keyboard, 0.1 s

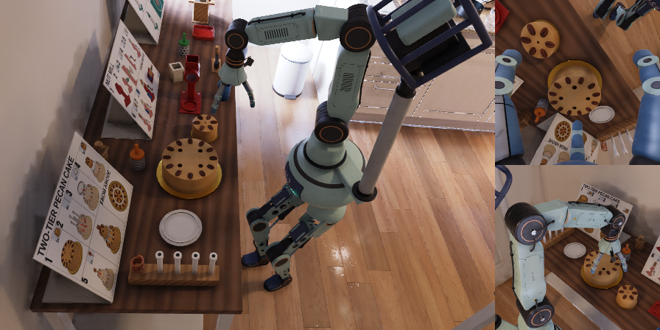R 63 911 1091, 0 100 -1, 37 0 -93, 142, tips 0 -82 147, 71 41 147, -71 41 147. Base. Camera 1181, 10 75 65, 99 -14 0

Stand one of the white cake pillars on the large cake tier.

B 21 12 -1.6
